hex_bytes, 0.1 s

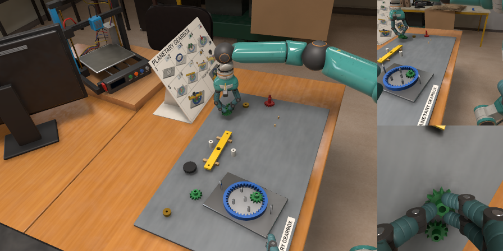R 58 771 985, -1 100 0, -100 0 6, 5, tips 0 -12 145, 12 10 147, -12 11 146. L 163 617 308, 23 26 94, 97 5 -25, 126, tips 0 75 145, 12 -74 147, -12 -74 147. Base. Camera 1575, -8 65 76, 99 12 0

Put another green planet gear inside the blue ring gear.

8F27F5797801800793FFF800800800800800800800800800800800800800800800000800800800800800800800800800800800800
